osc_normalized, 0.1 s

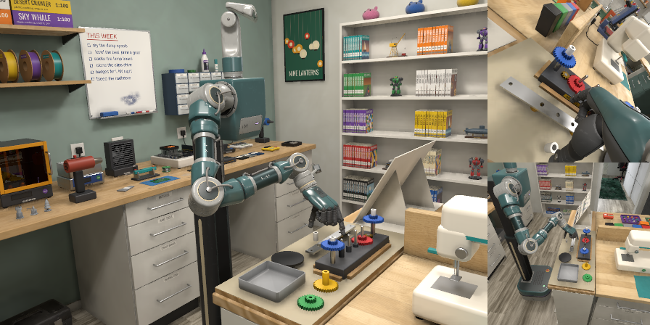R 436 -49 65, -1 0 -100, 100 -9 -1, 70, tips 15 -10 123, 18 105 124, 6 44 80, -10 40 66, -21 39 59. Base. Camera 990 -1192 550, -59 78 -20, 80 60 -5

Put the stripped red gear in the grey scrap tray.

[0.000, 0.000, 0.000, 0.000, 0.000, 0.000, -0.48, 0.000, 0.000, 0.000, 0.000, 0.000, 0.000, 0.000, 0.002, -0.013, 0.000, 0.000, 0.000, 0.000, 0.000, 0.000, 0.000, 0.000, 0.000]
